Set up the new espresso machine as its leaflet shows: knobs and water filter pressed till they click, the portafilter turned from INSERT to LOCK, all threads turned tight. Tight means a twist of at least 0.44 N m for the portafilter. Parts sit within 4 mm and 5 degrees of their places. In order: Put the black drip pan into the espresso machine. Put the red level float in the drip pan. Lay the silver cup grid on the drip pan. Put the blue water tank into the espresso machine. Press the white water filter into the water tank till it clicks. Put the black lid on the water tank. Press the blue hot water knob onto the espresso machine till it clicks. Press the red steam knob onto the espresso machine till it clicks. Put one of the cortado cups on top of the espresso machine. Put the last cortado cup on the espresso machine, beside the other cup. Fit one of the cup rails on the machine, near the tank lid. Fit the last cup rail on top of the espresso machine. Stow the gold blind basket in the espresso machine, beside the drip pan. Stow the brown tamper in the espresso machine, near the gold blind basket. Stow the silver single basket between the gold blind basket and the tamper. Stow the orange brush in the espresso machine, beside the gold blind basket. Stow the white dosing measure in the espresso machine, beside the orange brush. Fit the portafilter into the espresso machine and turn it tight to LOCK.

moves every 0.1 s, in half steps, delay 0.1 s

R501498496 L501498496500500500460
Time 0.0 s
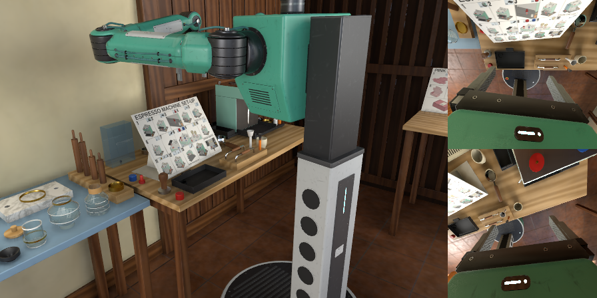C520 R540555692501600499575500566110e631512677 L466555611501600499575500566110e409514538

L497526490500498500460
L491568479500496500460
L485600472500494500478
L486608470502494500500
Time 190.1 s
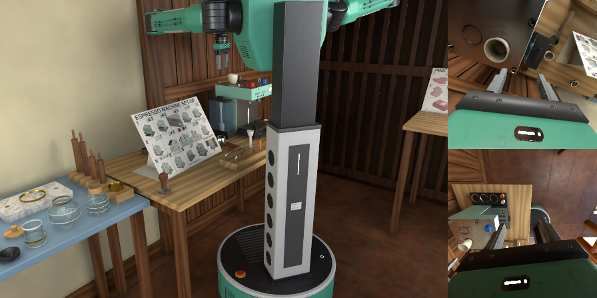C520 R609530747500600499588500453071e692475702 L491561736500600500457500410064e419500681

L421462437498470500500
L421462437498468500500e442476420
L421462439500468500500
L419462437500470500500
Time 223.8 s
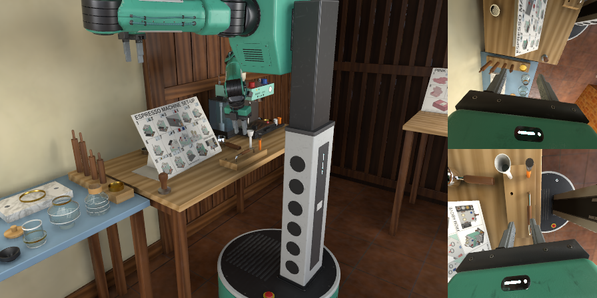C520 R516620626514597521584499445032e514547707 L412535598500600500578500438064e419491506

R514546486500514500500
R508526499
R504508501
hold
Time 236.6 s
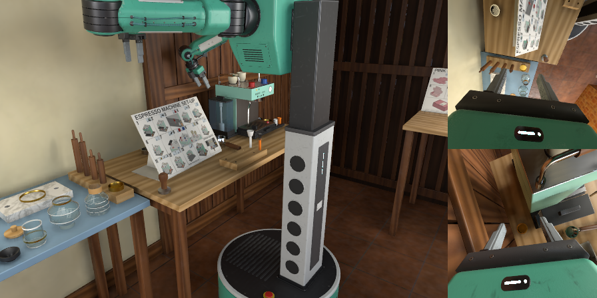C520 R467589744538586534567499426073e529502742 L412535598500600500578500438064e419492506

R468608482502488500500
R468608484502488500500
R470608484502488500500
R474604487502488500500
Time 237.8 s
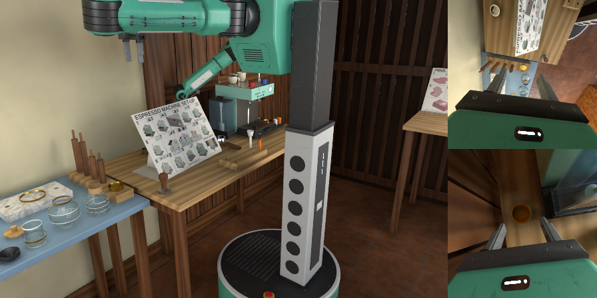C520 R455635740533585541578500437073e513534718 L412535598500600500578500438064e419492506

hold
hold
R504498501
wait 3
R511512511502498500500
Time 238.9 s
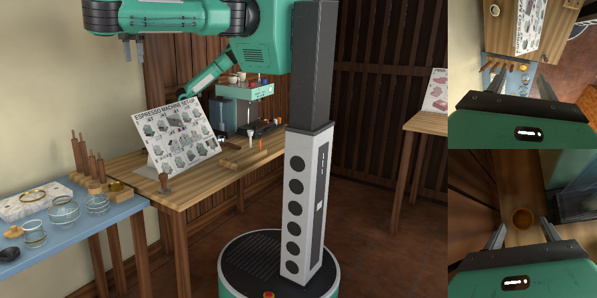C520 R458642745533584542578500438073e514539716 L412535598500600500578500438064e419492506

R514524514
R513518510
R511514507
R507508505
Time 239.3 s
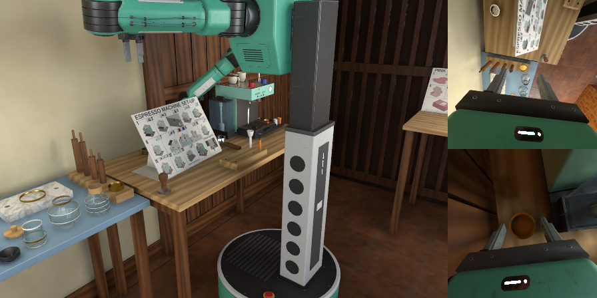C520 R461647747533584542579500438073e515542714 L412535598500600500578500438064e419492506

hold
hold
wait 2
R502498500500500500460
R502498500500500500460
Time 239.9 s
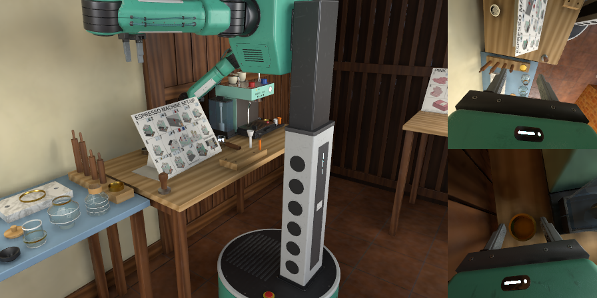C520 R461648748533584542579500438073e515543714 L412535598500600500578500438064e419492506

R504498499500500500460
R504496499500500500460
R504496501500500500490
R502498500500500500490
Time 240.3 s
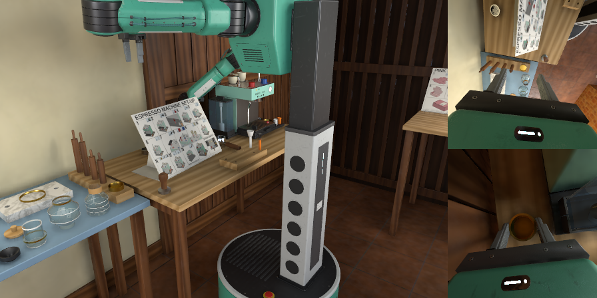C520 R461648748533584542579500438055e515543714 L412535598500600500578500438064e419492506

R502498498500500500490
hold
hold
hold
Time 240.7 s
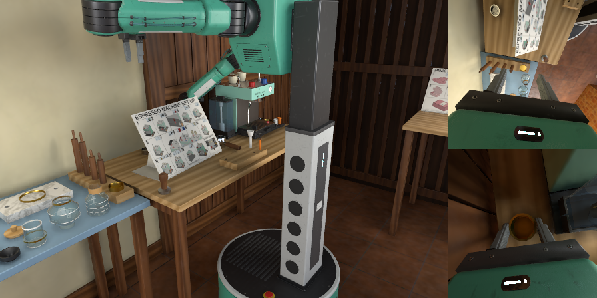C520 R461648747534584542579499438055e515543713 L412535598500600500578500438064e419492506

hold
R504472501
R504444499
R503416492500504502500
R504402482500508500500
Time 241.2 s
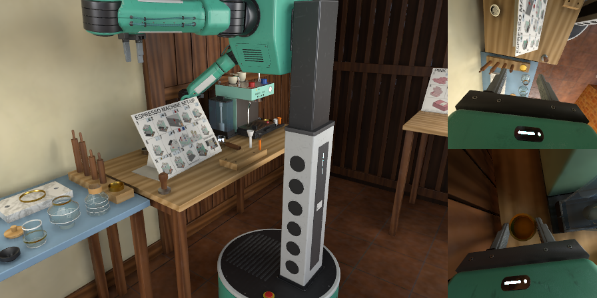C520 R461641747533584542579500438055e516538718 L412535598500600500578500438064e419492506

R505388476500512500500
R506384470500514500500
R506382469500514500500
R506384467500514498500
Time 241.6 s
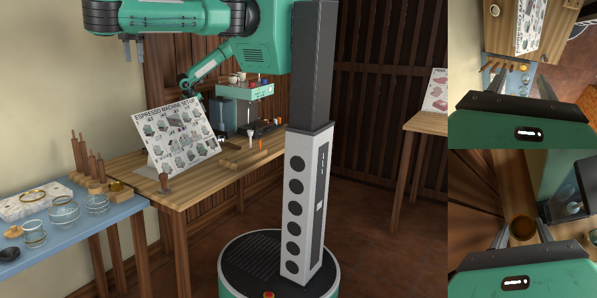C520 R461615741536585539573501431055e520519732 L412535598500600500578500438064e419492506

R506386469498514498500
R508384469498516498500
R513382474500518500500
R521382477500522500500
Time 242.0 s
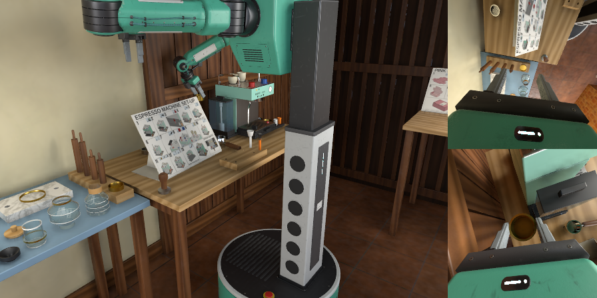C520 R462595735540584535566500425055e522509736 L412535598500600500578500438064e419492506

R536386484500532498500
R549390494500540498500e531438526
R564400506500548500500e543430528
R579412516498554500500e555420529
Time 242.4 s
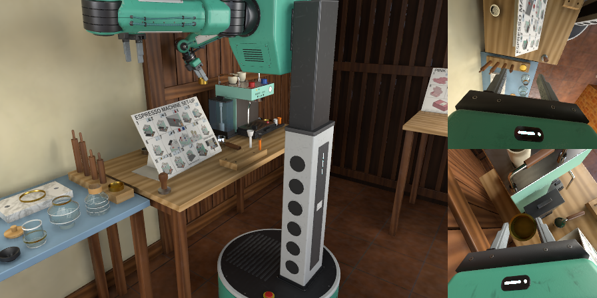C520 R470572733547584525546501411055e528496741 L412535598500600500578500438064e419492506

R591428526498560498500e574438534
R596440537498566500500
R601458543498568500500
R601468549500566500500
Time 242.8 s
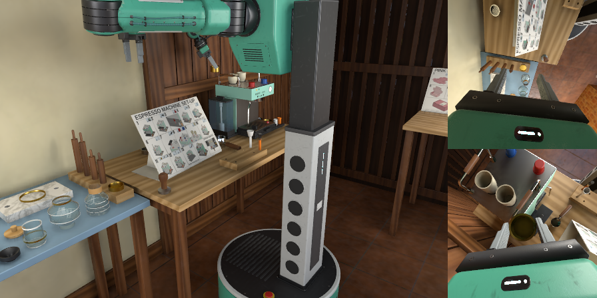C520 R490557740553585499498500400055e551483751 L412535598500600500578500438064e419491506

R600476551500566498500
R598478551500566498500
R597478549500564500500e613496513
R597478549500564500500
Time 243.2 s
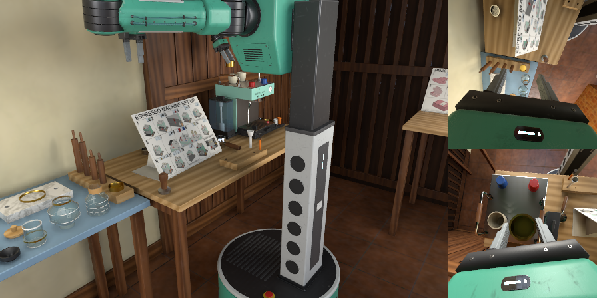C520 R511553751547585475452500412055e575482756 L412535599500600500578500438064e419492506

R596478551500564500500
R596480553498564500500
R594486554500564500500
R594494554500564498500
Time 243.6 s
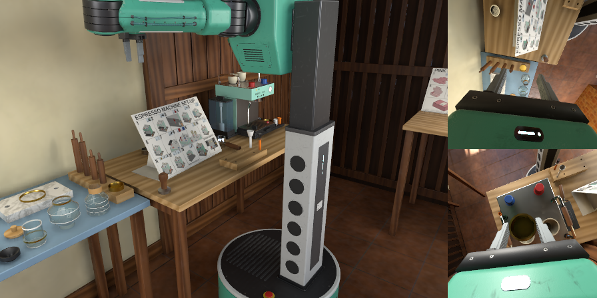C520 R528549761532585458421500439055e594484756 L412535599500600500578500438064e419492506

R590508550500562498500
R589526548500560500500
R579552540500554500500
R570572533500546500500
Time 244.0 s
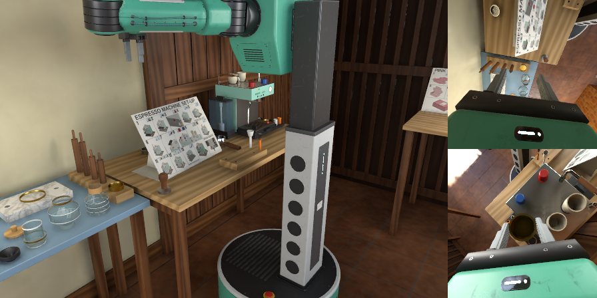C520 R546553772511585448402500479055e616489751 L412535599500600500578500438064e419492506

R554590523500534500500
R537602513502522500500
R522610501502512500500
R515612494502506500500e476518511
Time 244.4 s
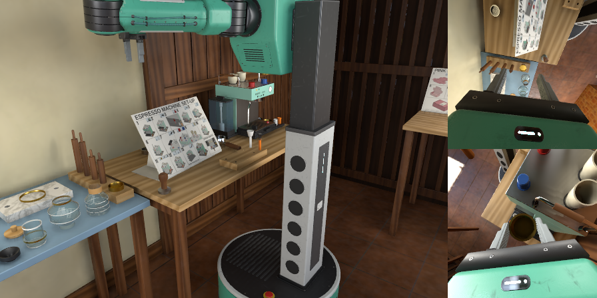C520 R557573776499584446400500502055e624494748 L412535599500600500578500438064e419492506

R511614491e464518516
R507612491
R507612491
R509612491
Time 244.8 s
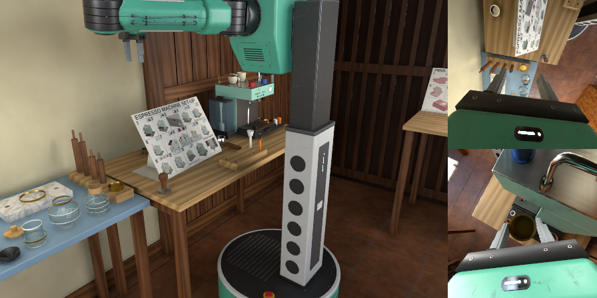C520 R559601775499584447400500503055e615501751 L412535599500600500578500438064e419491506

R509612491500502500500
R507612489
R507606491
R507598491e445554503
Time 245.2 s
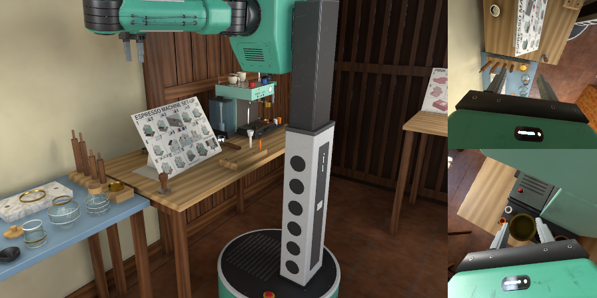C520 R560622773498584446400501504055e608509753 L412535599500600500578500438064e419491506

R505578493e454548500
R502556496
R502530498
hold
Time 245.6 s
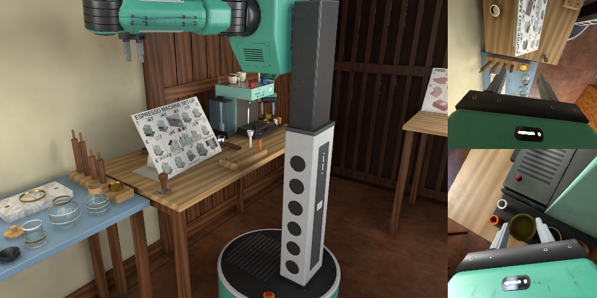C520 R561638773498584446400500504055e598520752 L412535599500600500578500438064e419491506

hold
hold
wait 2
R498496498
hold
